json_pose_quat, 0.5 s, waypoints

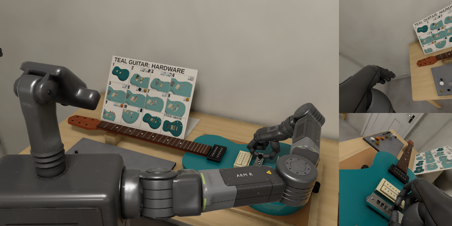R 410 -554 78, 5 11 -99, 38 92 12, 3, tips 18 34 106, 18 59 108, 6 45 63, -10 42 56, -22 42 51. L 389 268 461, 1 -1 -100, -100 0 -1, 96, tips 15 12 123, 21 -106 124, 4 -106 125, -13 -107 122, -28 -104 102. Base. Camera -529 -263 817, 86 2 -51, 1 -100 -2
{"right": {"position": [0.410, -0.554, 0.078], "rotation": [0.015, 0.194, 0.979, 0.061], "gripper": 0.003, "thumb": [0.018, 0.034, 0.106], "index": [0.018, 0.059, 0.108], "middle": [0.006, 0.045, 0.063], "ring": [-0.010, 0.042, 0.056], "little": [-0.022, 0.042, 0.051]}, "left": {"position": [0.389, 0.268, 0.461], "rotation": [0.000, 0.707, -0.707, 0.005], "gripper": 0.096, "thumb": [0.015, 0.012, 0.123], "index": [0.021, -0.106, 0.124], "middle": [0.004, -0.106, 0.125], "ring": [-0.013, -0.107, 0.122], "little": [-0.028, -0.104, 0.102]}, "base": [0.000, 0.000, 0.000]}

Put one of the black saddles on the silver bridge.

{"right": {"position": [0.410, -0.552, 0.075], "rotation": [0.010, 0.190, 0.979, 0.067], "gripper": 0.000, "thumb": [0.019, 0.038, 0.103], "index": [0.019, 0.053, 0.105], "ring": [-0.011, 0.042, 0.056]}, "left": {"position": [0.389, 0.268, 0.460]}}
